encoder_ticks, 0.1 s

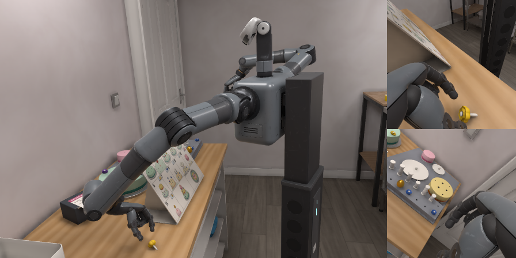R joints 75 127 -77 119 124 -49 -22, 458 -458 322, -1 0 -100, 90 43 -1, 22, tips 17 20 124, 26 73 125, 6 43 75, -13 40 67. L joints 13 95 -66 66 -39 84 64, 254 550 59, -46 1 -89, -15 98 10, 23, tips 17 -19 124, 26 -73 125, 6 -44 75, -13 -40 66. Torso joints 731. Base. Camera -423 1127 671, 58 -76 -29, -81 -58 -8
2904,3490,1172,3403,3458,1485,1796,22,17,20,124,26,73,125,6,43,75,-13,40,67,2201,3134,1302,2799,1607,3005,2774,23,17,-19,124,26,-73,125,6,-44,75,-13,-40,66,731,0,0,2048

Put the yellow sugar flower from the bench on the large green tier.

2904,3491,1171,3402,3459,1486,1795,23,17,19,124,26,73,125,6,44,74,-13,40,66,2299,3017,1273,2664,1496,3142,2851,23,17,-19,124,26,-73,125,6,-44,75,-13,-40,66,732,0,0,2048
